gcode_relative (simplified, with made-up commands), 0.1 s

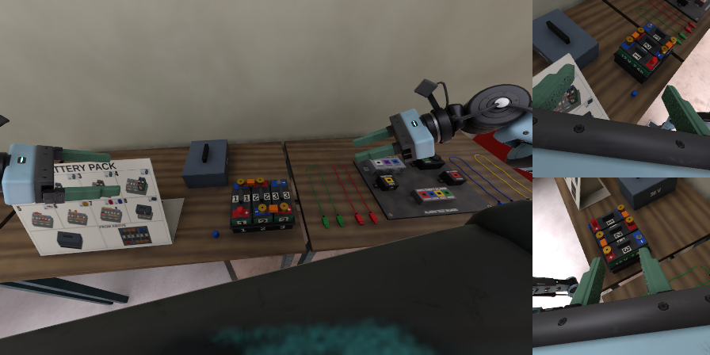R 398 -311 336, 36 74 -57, 90 -43 1, 44. L 446 259 334, 36 -74 -57, -90 -43 -1, 110. Base. Camera 122 -16 614, 64 -14 -75, -22 -98 0

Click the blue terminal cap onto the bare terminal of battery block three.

M100 (base) -2.2 -17.1 0.0
